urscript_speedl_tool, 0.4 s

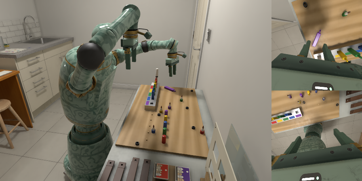R -23 249 824, 0 100 0, -21 0 -98, 110. L 265 449 1205, 9 99 -8, -64 0 -77, 42. Base. Camera 590, 0 43 90, 100 1 0

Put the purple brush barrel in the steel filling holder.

speedl(in_tool([0.000, 0.000, 0.000, 0.00, 0.00, 0.00]), a=5) # right
rq_move(0) # right
speedl(in_tool([-0.007, 0.015, 0.107, 0.00, -0.60, 0.27]), a=5) # left
rq_move(157) # left
set_base([0.000, 0.000, 0.000])
